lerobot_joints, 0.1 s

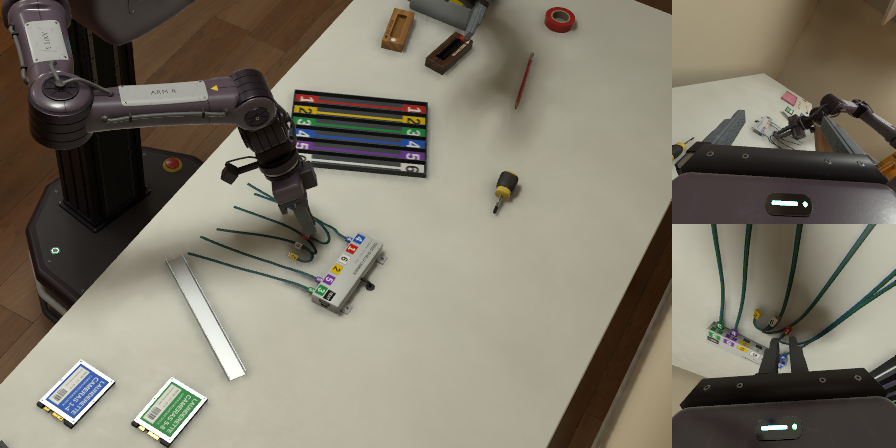R joints 90 36 -95 96 -65 -18 98, 589 -108 838, 42 11 -90, -69 68 -24, 14. L joints 65 77 -60 96 -18 49 -77, 578 231 1097, 37 -93 -7, -83 -36 42, 110. Torso joints 625. Camera 1348 -1085 2309, -38 52 -76, 76 64 7
{"right_j1.pos": 90.2, "right_j2.pos": 36.4, "right_j3.pos": -95.5, "right_j4.pos": 95.8, "right_j5.pos": -65.5, "right_j6.pos": -18.5, "right_j7.pos": 98.1, "right_grip.pos": 13, "left_j1.pos": 65.1, "left_j2.pos": 76.9, "left_j3.pos": -59.8, "left_j4.pos": 96.3, "left_j5.pos": -18.2, "left_j6.pos": 49.2, "left_j7.pos": -77.2, "left_grip.pos": 100, "t1.pos": 625.4}

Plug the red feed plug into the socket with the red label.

{"right_j1.pos": 88.6, "right_j2.pos": 34.4, "right_j3.pos": -92.6, "right_j4.pos": 90.8, "right_j5.pos": -69.1, "right_j6.pos": -14.6, "right_j7.pos": 108.2, "right_grip.pos": 13, "left_j1.pos": 65.1, "left_j2.pos": 76.9, "left_j3.pos": -59.8, "left_j4.pos": 96.3, "left_j5.pos": -18.2, "left_j6.pos": 49.2, "left_j7.pos": -77.2, "left_grip.pos": 100, "t1.pos": 625.4}
